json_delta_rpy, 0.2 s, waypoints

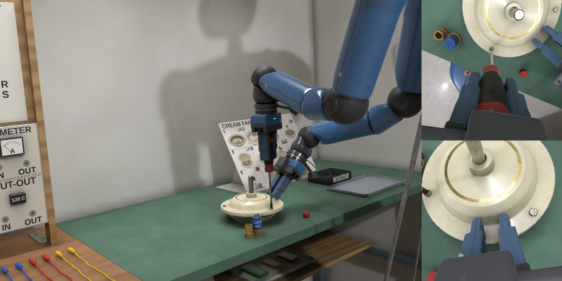R 509 -111 64, 34 58 -74, 86 -51 0, 20. L 473 -8 208, 0 0 -100, -8 -100 0, 30. Base. Camera -80 1169 438, 53 -84 -14, -85 -53 -6

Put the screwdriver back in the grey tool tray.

{"right": {"position": {"x": -0.1, "y": 0.2, "z": -0.3}, "rotation": {"roll": -0.1, "pitch": -0.1, "yaw": 0.0}}, "left": {"position": {"x": 0.1, "y": 0.0, "z": 3.7}, "rotation": {"roll": -0.2, "pitch": -0.2, "yaw": 0.0}, "grip": 0.00}}
